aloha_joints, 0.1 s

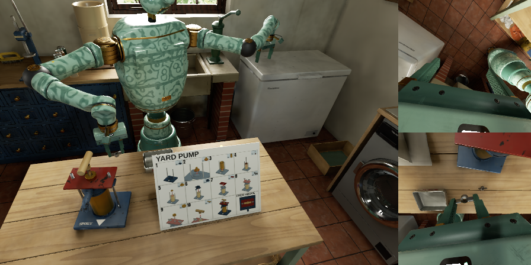R joints 90 74 -95 110 114 -96 -104, 415 -386 201, 2 0 -100, -18 -98 0, 39. L joints 90 27 77 87 47 132 19, 231 678 313, 0 0 -100, 0 -100 0, 110. Torso joints 387. Base. Camera 1117 -520 850, -60 48 -64, 59 80 4
[1.572, 0.472, 1.351, 1.522, 0.817, 2.302, 0.327, 1.00, 1.574, 1.284, -1.665, 1.914, 1.990, -1.681, -1.807, 0.35, 0.387, 0.000, 0.000, 0.000]

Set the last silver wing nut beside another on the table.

[1.571, 0.472, 1.350, 1.521, 0.818, 2.302, 0.327, 1.00, 1.464, 1.298, -1.701, 1.979, 1.841, -1.537, -1.691, 0.26, 0.387, 0.000, 0.000, 0.000]
